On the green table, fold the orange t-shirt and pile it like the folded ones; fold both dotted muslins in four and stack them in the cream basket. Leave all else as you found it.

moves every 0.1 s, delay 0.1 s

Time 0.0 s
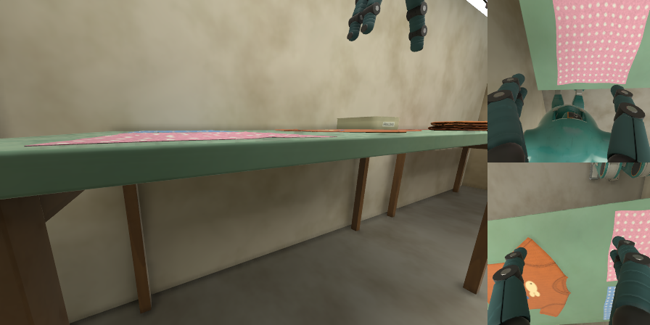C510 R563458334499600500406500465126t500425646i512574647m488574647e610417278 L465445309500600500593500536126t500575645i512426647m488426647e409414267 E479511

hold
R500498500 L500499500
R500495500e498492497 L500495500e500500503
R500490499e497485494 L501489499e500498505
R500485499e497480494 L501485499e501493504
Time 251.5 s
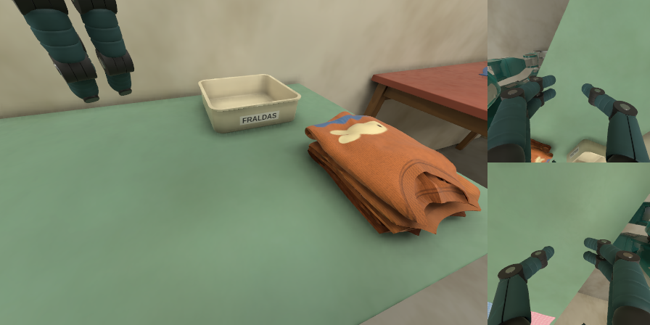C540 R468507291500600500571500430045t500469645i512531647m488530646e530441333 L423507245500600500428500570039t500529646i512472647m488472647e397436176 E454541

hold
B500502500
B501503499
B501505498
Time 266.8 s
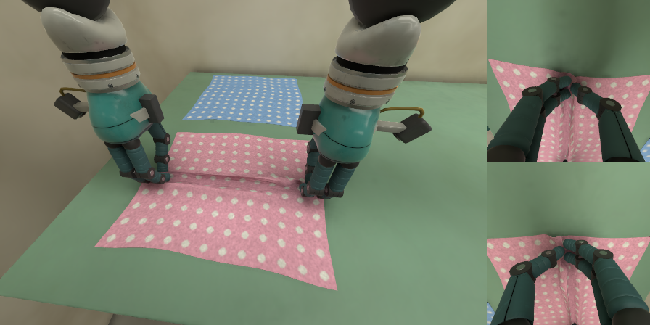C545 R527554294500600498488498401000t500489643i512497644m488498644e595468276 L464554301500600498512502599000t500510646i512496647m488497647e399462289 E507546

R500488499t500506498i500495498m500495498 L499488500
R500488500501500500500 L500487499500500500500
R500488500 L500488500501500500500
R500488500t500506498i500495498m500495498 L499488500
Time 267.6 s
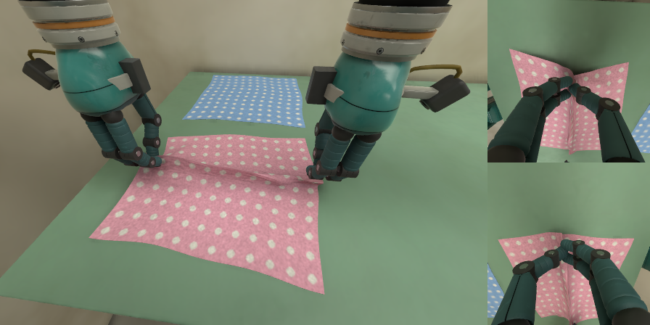C545 R527543294500600500488500401000t500491643i512497644m488496644e597462275 L464543301500600500512500599000t500509646i512498646m488497647e397454287 E507546

R500495500t500497501i500504501m500504501e499493500 L499495499
Rt500496501i500504501m500504501 L500499500
Rt500496501m500504501
R500502499500500500500t500498501m500502501 L500501500500500500500
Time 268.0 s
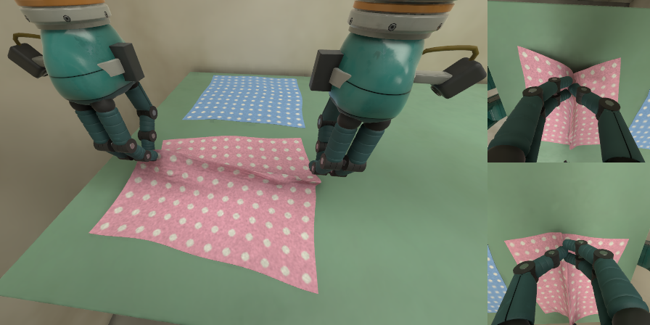C545 R527541294500600500488500401000t500490643i512500645m488500645e597460275 L463541301500600500512500599000t500509646i512498646m488497647e396453287 E507546

Rt500504499i500497499m500497499
Rt500509496i500493497m500493497
R500500500t500501501i500506501m500506501 L500500500
Rt500490502i500517502m500517502
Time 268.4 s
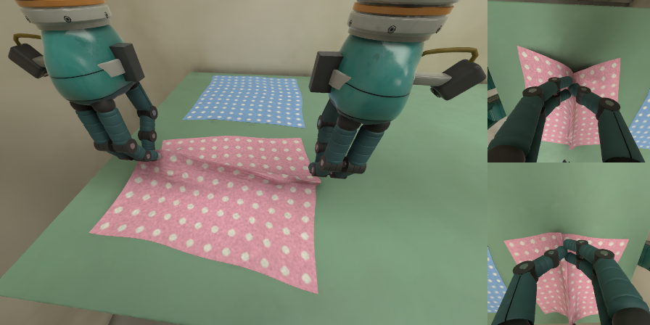C545 R527541293500600500488500401000t500491643i512499645m488499645e597460275 L463541301500600500512500599000t500509646i512498646m488497647e396453287 E507546

Rt500482502i500519501m500519501
Ri500520501m500520501
hold
Rt500497500
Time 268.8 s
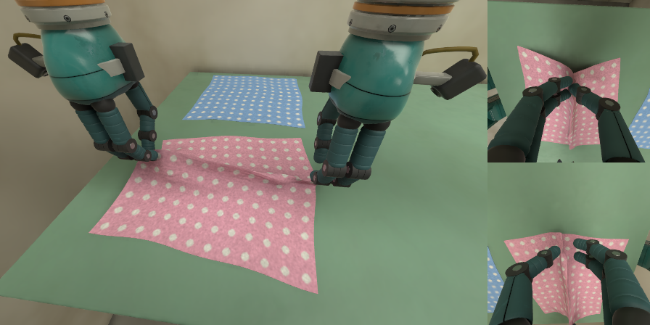C545 R527541293500600500488500401029t500475645i512520646m488520646e597460275 L463541301500600500512500599000t500509646i512498646m488497647e396453287 E507546

hold
hold
hold
R499501500
R496503501
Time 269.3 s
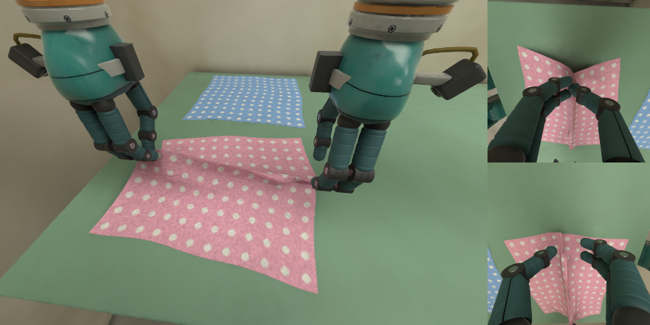C545 R527541293500600500488500401035t500473645i512525647m488525647e597460275 L463541301500600500512500599000t500509646i512498646m488497647e396453287 E507546

R494505502
R492507503
R492509503
R494510503
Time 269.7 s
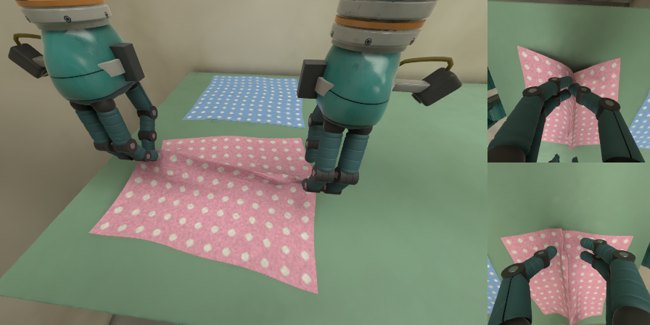C545 R524543294500600500488500401035t500473645i512526647m488526647e594461276 L463541301500600500512500599000t500509646i512498646m488497647e396453287 E507546

R496509501
R498509501
R499510500
R500511500
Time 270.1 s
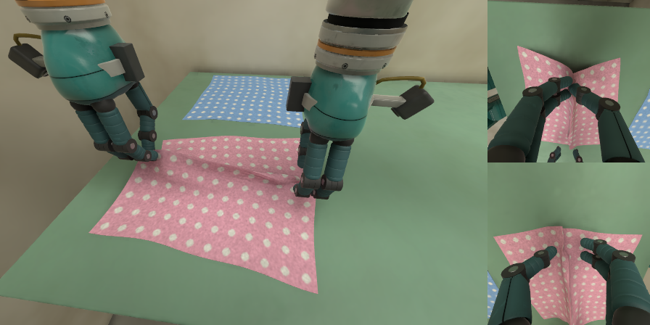C545 R523548295500600500488500401035t500473645i512526647m488526647e592464277 L463541301500600500512500599000t500509646i512498646m488497647e396453287 E507546

R500511500
R500512500
R500511500
R500508500
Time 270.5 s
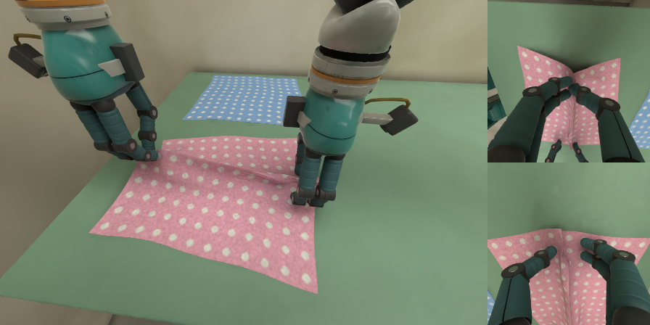C545 R523553295500600500488500401035t500473645i512526647m488526647e591468277 L463541301500600500512500599000t500509646i512498646m488497647e396453287 E507546

R500504500
R500502500
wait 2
Rt500505500i500495500m500495500
hold
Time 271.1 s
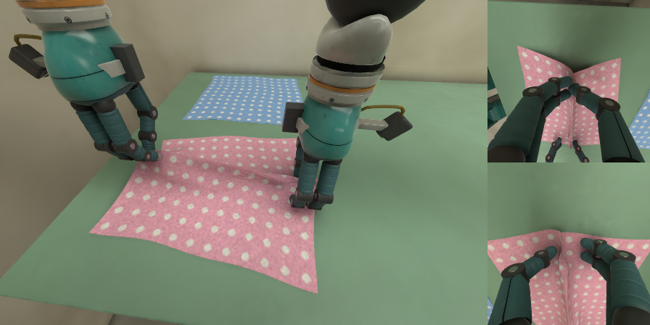C545 R523554295500600500488500401034t500474645i512525646m488525647e591469277 L463541301500600500512500599000t500509646i512498646m488497647e396454287 E507546

Rm500495500
Rt500505500i500495500m500495500
Rm500495500
Rt500504500i500496500m500495500
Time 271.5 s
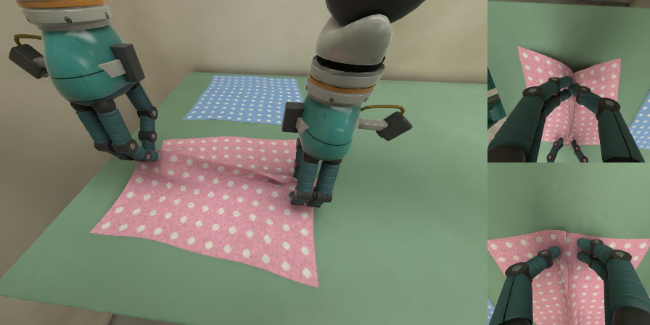C545 R523554295500600500488500401023t500479645i512520646m488520647e591469277 L463541301500600500512500599000t500509646i512498646m488497647e396454287 E507546

Rt500504500i500496500m500495500
Rt500504500i500496500m500495500
R501502499t500504500i500496500m500495500
Rt500504500i500496500m500495500
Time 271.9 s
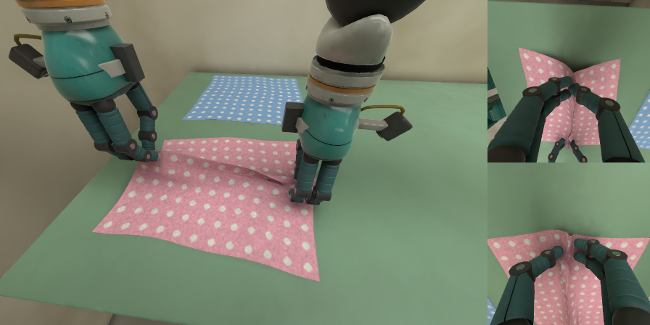C545 R523554295500600500488500401013t500484645i512515646m488513646e591469277 L463541301500600500512500599000t500509646i512498646m488497647e396453287 E507546

Rt500504500i500496500m500495500
Rt500504500i500496500m500495500
Rt500504500i500496500m500495500
Rt500504500i500496500m500495500
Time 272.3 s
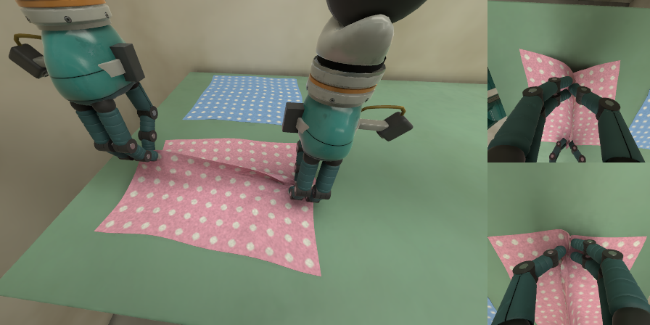C545 R523554295500600500488500401005t500488645i512511646m488509647e591469277 L463541301500600500512500599000t500509646i512498646m488497647e396453287 E507546

Rt500504500i500496500m500495500
Rt500501500i500495500m500495500
Rt500500499i500495500m500494500
Rt500500499i500494499m500498499
Ri500494499
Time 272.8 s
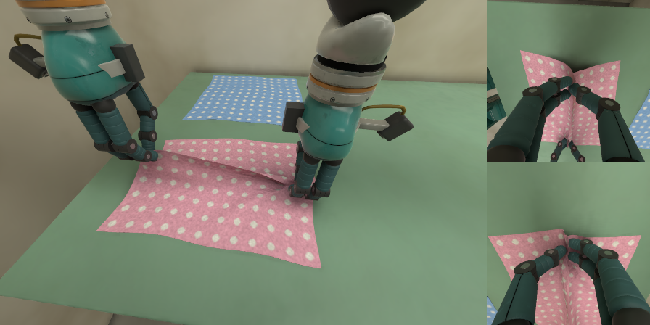C545 R523554295500600500488500401002t500487646i512507647m488505648e591469277 L463541301500600500512500599000t500509646i512498646m488497647e396454287 E507546

Ri500496499m500498499
Rt500504499i500497499m500495499
Rt500508497i500496497m500492497
Rt500509497i500495497m500492497
Rt500508497
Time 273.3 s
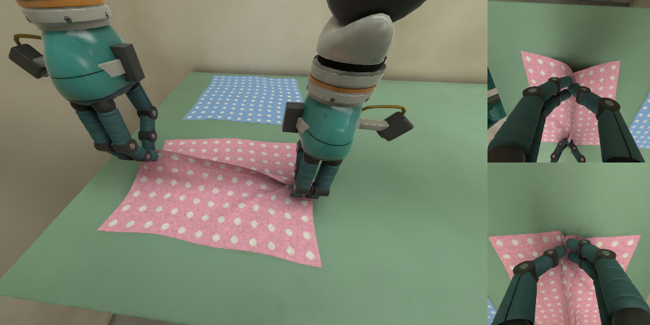C545 R523554295500600500488500401000t500487645i512505647m488504647e591469277 L463541301500600500512500599000t500509646i512498646m488497647e396454287 E507546

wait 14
R501502500t500510496i500492497m500491496
R501501500t500516492i500487494m500486493
Rt500520489i500484492m500483491
hold
Rt500520490
hold
hold
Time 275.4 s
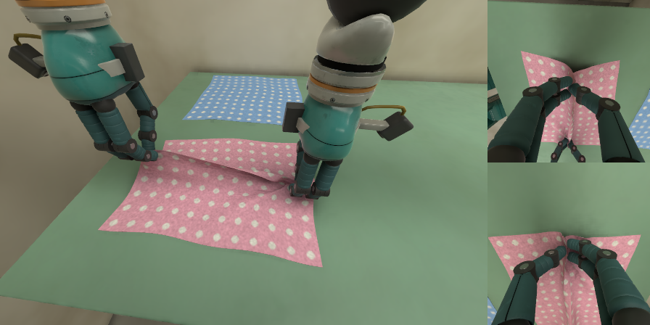C545 R523554295500600500488500401000t500489645i512505646m488504647e591469277 L463541301500600500512500599000t500509646i512498646m488497647e396453287 E507546

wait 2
R500499500
R500496500
R501493500
R501491499
R501491499
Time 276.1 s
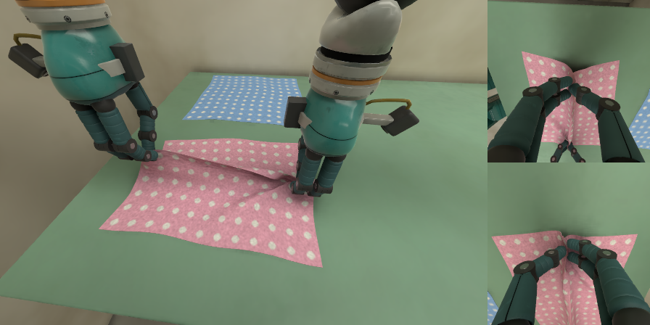C545 R523551295500600500488500401000t500489645i512505646m488504647e592467277 L463541301500600500512500599000t500509646i512498646m488497647e396453287 E507546

R501491499
R501491499
R501490499
R502491500
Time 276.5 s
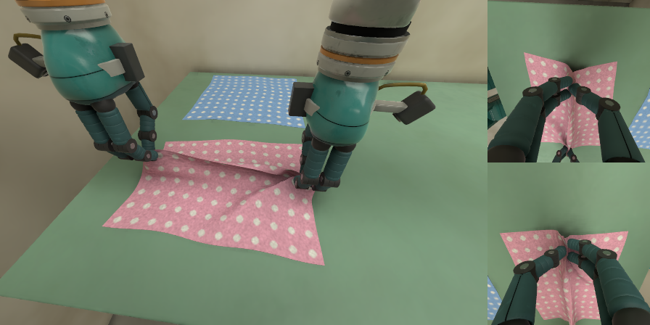C545 R524547294500600500488500401000t500489645i512505646m488504647e593465277 L463541301500600500512500599000t500509646i512498646m488497647e396453287 E507546

R503491499
R504491499
R504492499
R503494499
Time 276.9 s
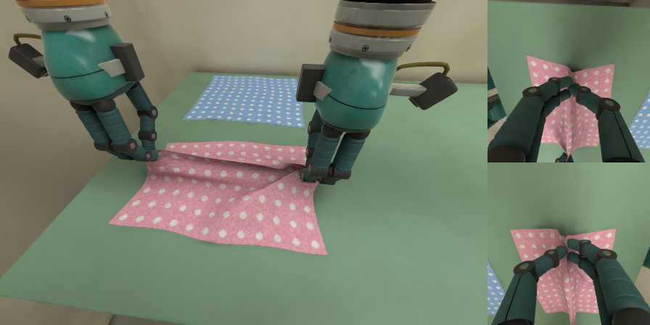C545 R525543294500600500488500401000t500489645i512505646m488504647e595462276 L463541301500600500512500599000t500509646i512498646m488497647e396453287 E507546

R502495499
hold
R501499500
hold
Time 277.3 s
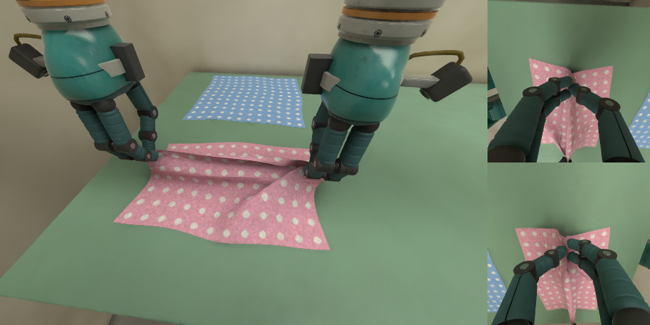C545 R526542294500600500488500401000t500489645i512505646m488504647e595461276 L463541301500600500512500599000t500509646i512498646m488497647e396453287 E507546

hold
hold
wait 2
R500497500 L499497500
R500494500 L499494500
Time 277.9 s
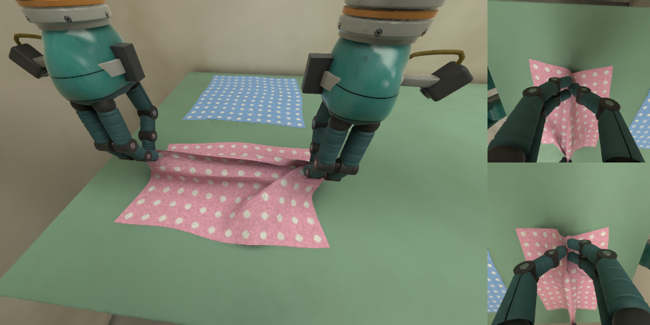C545 R526542294500600500488500401000t500489645i512505646m488504647e595461276 L463541301500600500512500599000t500509646i512498646m488497647e396453287 E507546

R501490500 L500489500
R501487499e501489499 L500486500
R500485499 L499485500
R500484500 L499485500
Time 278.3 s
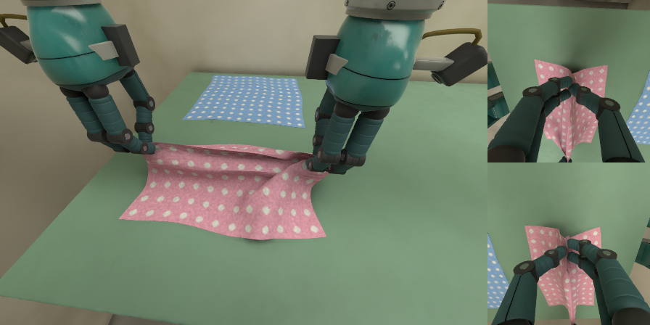C545 R526538294500600500488500401000t500489645i512505646m488504647e596458275 L464537301500600500512500599000t500509646i512498646m488497647e396451286 E507546

R500485500 L500484500
R500484501 L500484500
R500484500 L500484500
R500485500 L500484500
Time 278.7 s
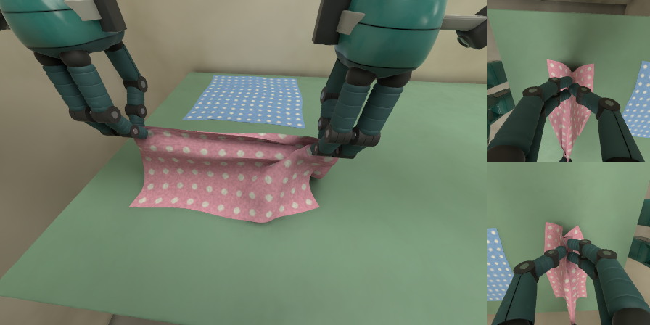C545 R526530294500600500488500401000t500489645i512505646m488504647e596453275 L463529301500600500512500599000t500509646i512498646m488497647e395447285 E507546

R500485500 L500484500
R500484500 L500485500
R501484500 L500485501
R500485500 L499484500
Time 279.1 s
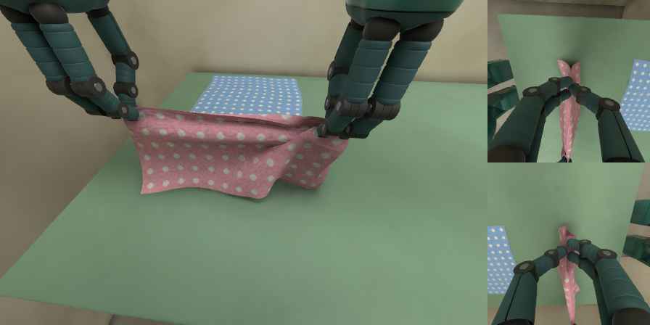C545 R526523294500600500488500401000t500489645i512505646m488504647e597449274 L464522301500600500512500599000t500509646i512498646m488497647e394443284 E507546

R500485501 L499484500
R500485500 L500485500
R500488500 L500489500
R500492500 L500492500
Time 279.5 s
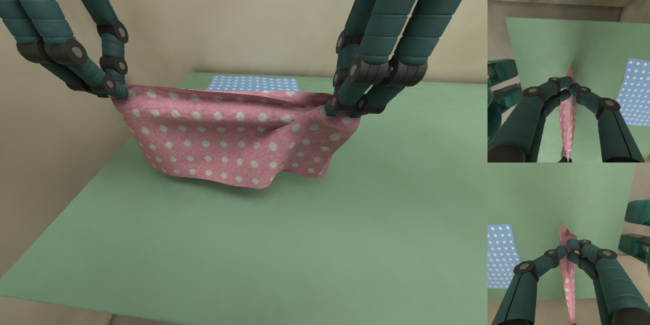C545 R526517294500600500488500401000t500489645i512505646m488504647e597447274 L464516301500600500512500599000t500509646i512498646m488497647e393441283 E507546

L500496501
hold
R501500500
hold
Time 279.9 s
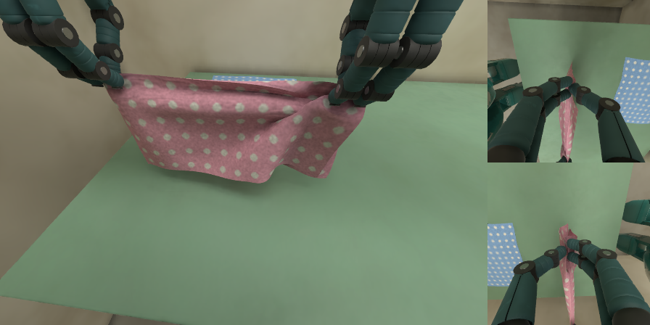C545 R525515294500600500488500401000t500489645i512505646m488504647e597446273 L464514301500600500512500599000t500509646i512498646m488497647e393440282 E507546

hold
R500500500
hold
hold
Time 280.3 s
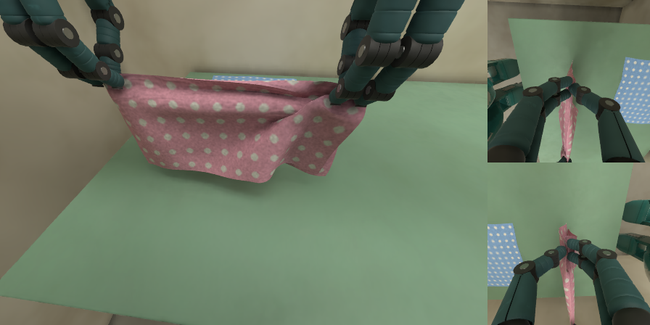C545 R526515294500600500488500401000t500489645i512505646m488504647e597446273 L464514301500600500512500599000t500509646i512498646m488497647e393440282 E507546

hold
hold
hold
hold
